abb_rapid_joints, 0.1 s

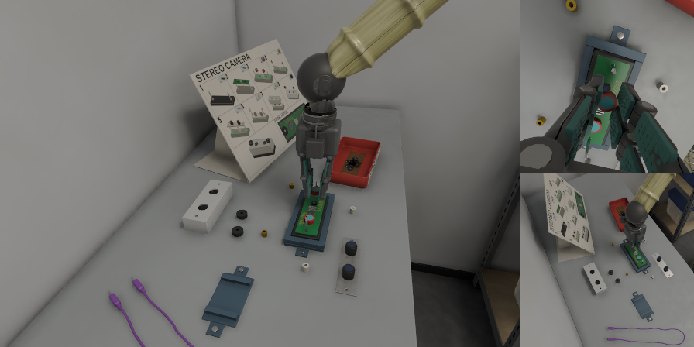R joints 139 10 18 95 -26 -49 105, 791 -152 76, 0 0 -100, -99 -17 0, 19. Torso joints 487. Camera 610 433 498, 40 -74 -54, -89 -45 -5
MoveAbsJ [138.6,10.0,18.0,95.4,-25.7,-48.9,105.3], vmax, fine, tool0;
g_MoveTo 18.9;
Set_torso [487.1];

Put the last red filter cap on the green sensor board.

MoveAbsJ [138.0,9.8,17.8,95.3,-25.7,-48.2,105.3], vmax, fine, tool0;
g_MoveTo 14.3;
